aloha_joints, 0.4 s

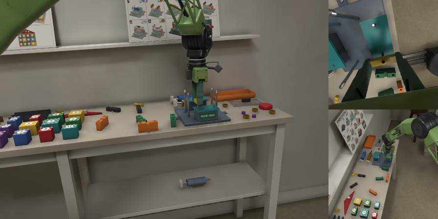R joints 8 53 84 0 43 49, 979 -124 88, 0 0 -100, -84 -54 0, 51. Torso joints 681. Base. Camera 50 -381 382, 87 38 -32, 38 -92 -5
[0.135, 0.931, 1.464, 0.006, 0.749, 0.862, 0.49, 0.681, 0.000, 0.000, 0.000]

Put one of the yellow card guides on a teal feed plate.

[0.135, 0.940, 1.463, 0.006, 0.740, 0.862, 0.40, 0.681, 0.000, 0.000, 0.000]
